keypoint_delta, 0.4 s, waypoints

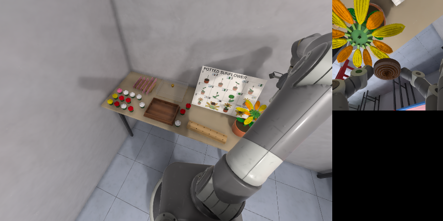R 600 525 412, 12 94 -32, 94 0 35, 51, tips 0 -39 175, 30 108 171, 0 35 178, -30 106 172. Base. Camera 811, 0 81 59, 100 0 0

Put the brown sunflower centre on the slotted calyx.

R425504500538500500498500516t500508498i500502499m500488497r500503497 B500500500
